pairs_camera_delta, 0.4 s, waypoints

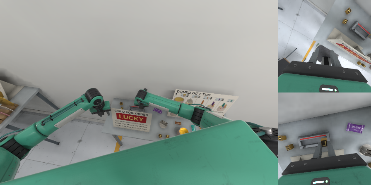R 23 125 894, 3 48 88, 99 12 -10, 19. L -232 148 703, 0 60 80, 97 -19 15, 40. Base. Camera 874, 0 -60 -80

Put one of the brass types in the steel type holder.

R: position x=-1 y=+1 z=+2 rotation rx=-0.6 ry=+0.3 rz=+0.4 grip=-18 | L: position x=+0 y=+0 z=+0 rotation rx=+0.0 ry=+0.1 rz=+0.2 | base forward=+0 left=-1 turn_left=+0.0
